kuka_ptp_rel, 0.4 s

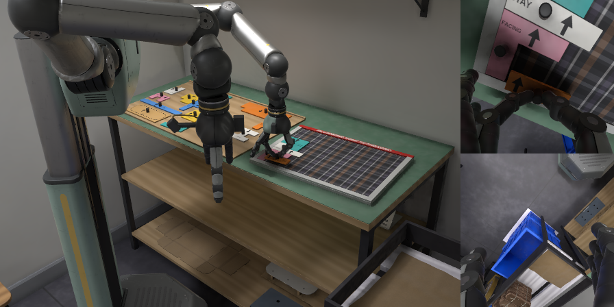R joints 3 126 -6 115 -72 32 27, 382 -501 339, 0 0 -100, 0 100 0, 126, tips 0 -75 145, 23 74 147, 0 74 147, -23 74 147. L joints 89 17 -112 81 -67 2 -44, 558 93 56, 0 0 -100, 95 -33 0, 7, tips 0 14 144, 23 -78 145, 0 -11 146, -23 -81 144. Torso joints 800. Base. Camera 425 -1391 873, -2 88 -48, 100 -1 -5

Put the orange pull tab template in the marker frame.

L: PTP_REL {A1 -0.22, A2 0.08, A3 -0.10, A4 -0.07, A5 0.20, A6 -0.16, A7 -0.14}
L: GRIP(0.0)
